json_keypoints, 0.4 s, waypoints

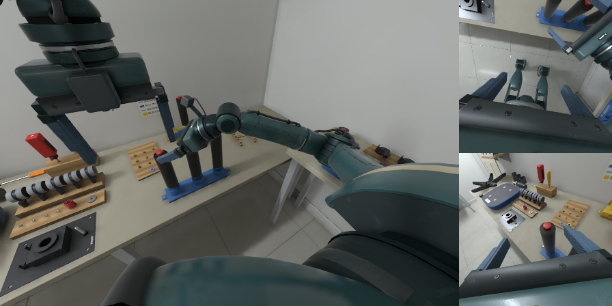R 511 -43 308, 47 72 -51, 84 -55 0, 110. L 352 14 449, 0 0 -100, 0 -100 0, 110. Base. Head -27 42. Camera 103 -38 604, 67 -34 -66, -45 -89 0
{"right": {"points": [454.7, -129.3, 368.3, 456.9, -7.2, 307.4, 565.9, -78.0, 307.9]}, "left": {"points": [351.7, 13.7, 568.8, 351.7, -51.3, 448.8, 351.7, 78.7, 448.8]}, "base": [0.0, 0.0, 0.000], "head": [-0.471, 0.728]}

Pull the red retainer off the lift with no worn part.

{"right": {"points": [455.2, -129.1, 368.0, 457.3, -7.0, 307.0, 566.3, -77.9, 307.6]}, "left": {"points": [352.2, 13.8, 568.5, 352.2, -51.3, 448.6, 352.2, 78.7, 448.5]}, "base": [45.7, 59.9, -0.251]}
